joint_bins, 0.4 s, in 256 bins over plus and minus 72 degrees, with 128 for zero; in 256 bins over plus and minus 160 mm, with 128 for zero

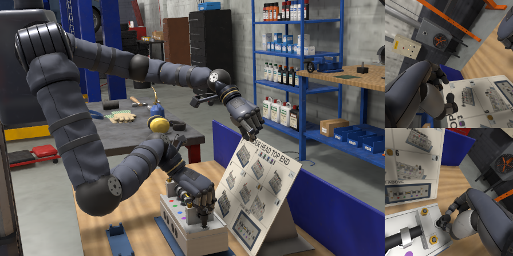R joints 11 27 -50 111 -13 -93 100, 437 -158 932, 13 12 -98, 69 -73 0, 5, tips 16 32 124, 16 61 125, 7 45 62, -10 43 56, -22 41 51. L joints 70 11 -83 66 97 -39 -61, 610 -115 1093, 33 -21 -92, 12 98 -18, 11, tips 17 -28 106, 17 -66 108, 6 -43 74, -9 -40 65, -21 -39 60. Torso joints 901. Base. Camera 53 -1274 1452, 30 92 -23, 95 -32 -5

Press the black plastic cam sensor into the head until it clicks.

128 128 128 127 128 128 128 0 128 128 128 128 128 128 128 128 128 128 128 128 128 128 128 128 128 128 128 128 128 128 32 128 128 128 128 128 128 128 128 128 128 128 128 128 128 128 128 128 128 128
